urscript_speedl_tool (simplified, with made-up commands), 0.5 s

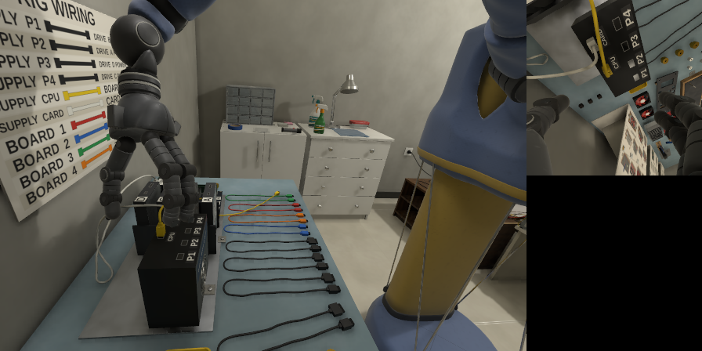R -175 214 320, 10 91 -41, 90 -26 -36, 124, tips 0 -75 177, 15 72 178, -15 71 178. Base. Camera 1231, 3 41 91, 100 -7 0

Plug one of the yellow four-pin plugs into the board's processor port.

speedl(in_tool([0.002, 0.000, 0.004, 0.00, 0.00, 0.00]), a=5)
rq_move(104)
set_thumb([0.000, 0.025, -0.001])
set_index([0.000, -0.037, 0.000])
set_middle([0.000, -0.038, 0.000])
set_base([0.000, 0.000, 0.000])
